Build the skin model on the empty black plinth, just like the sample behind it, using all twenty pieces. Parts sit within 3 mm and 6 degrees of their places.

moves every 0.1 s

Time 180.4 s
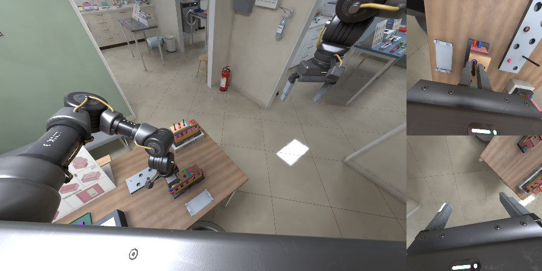C552 R592577357500600500400500504110e617503302 L464662312500600500443500582014e413567331

L496469505
L489475512
L482485520
L473498530
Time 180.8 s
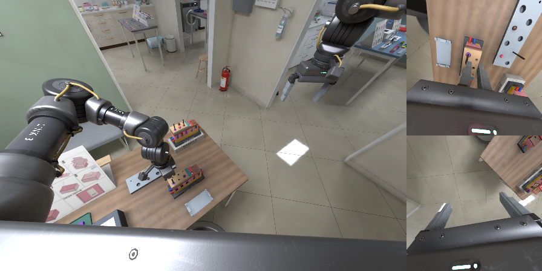C552 R592577357500600500400500504110e617503302 L461652315500600500443500582014e407557331

L468509537499499500503
L465516540
L465520540e475503488
L465521540e482506490
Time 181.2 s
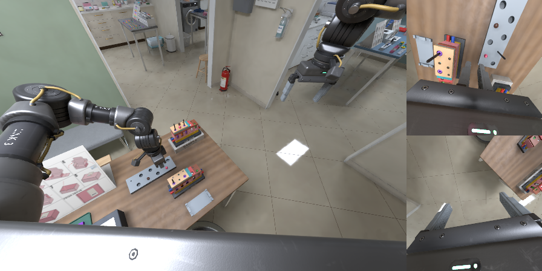C552 R592577357500600500400500504110e618503302 L448657331500600499442501582017e395558325

L467520539e487508492
L471520534e493509495
L474519529
L483516520
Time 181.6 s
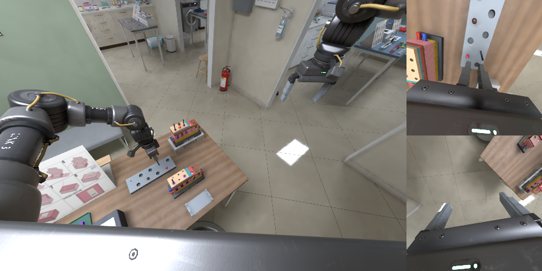C552 R592577357500600500400500504110e617503302 L434666347500600499442501582017e391561323

L490512511
L496507504
L500503501
L501501500
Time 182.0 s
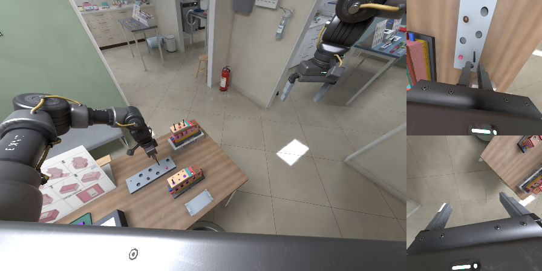C552 R592577357500600500400500504110e617503302 L431670350500600499442501582017e391563323

hold
hold
L500505500
L500511500
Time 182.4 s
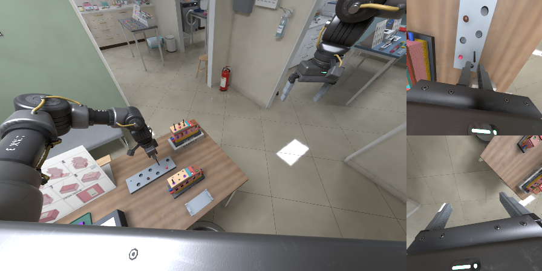C552 R592577357500600500400500504110e617503302 L431670351500600500442500582017e391564323

L500518500
L500523500
L500526500
L500526499
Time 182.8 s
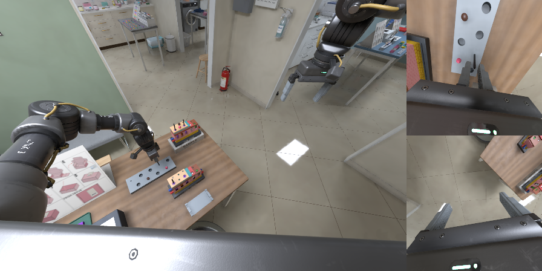C552 R592577357500600500400500504110e617503302 L431680351500600499442501582017e394570323

L500524499
L500521500e508512500
L500515500
L500509499
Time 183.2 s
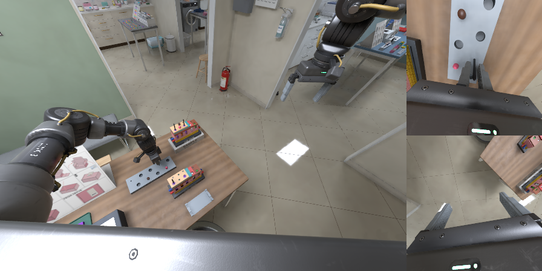C552 R592577357500600500400500504110e617503302 L431689350500600499442501582017e397576323

L500503500
hold
L500500500
L500500500501500500483
